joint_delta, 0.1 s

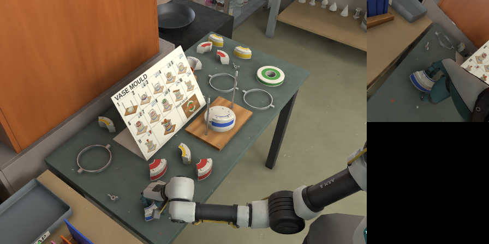R joints 26 0 60 -21 -54 36, 587 -277 30, 0 0 -100, 88 -48 0, 48, tips 15 15 124, 23 78 126, 6 79 126, -10 40 66, -21 39 60. Torso joints 444. Base. Camera 410 357 1148, 8 -69 -72, -99 -12 0

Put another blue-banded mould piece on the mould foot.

R500500501500500500480t500513500i500487500m500488500r500500500l500500500 B500500500
